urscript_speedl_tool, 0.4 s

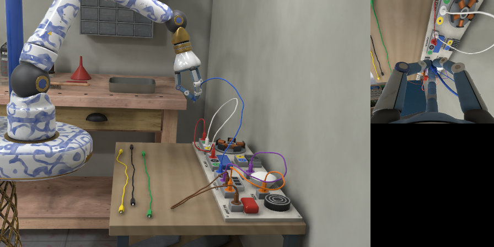R 52 323 1502, 31 95 -11, 94 -32 -12, 7, tips 0 -11 144, 9 4 145, -11 6 145. Base. Camera 562, 2 27 96, 100 -6 0

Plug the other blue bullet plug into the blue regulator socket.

speedl(in_tool([-0.017, 0.209, 0.046, -0.34, 0.05, -0.21]), a=5)
rq_move(240)
set_thumb([0.000, 0.000, 0.000])
set_index([0.000, 0.000, 0.000])
set_middle([0.000, 0.000, 0.000])
set_base([0.000, 0.000, 0.000])
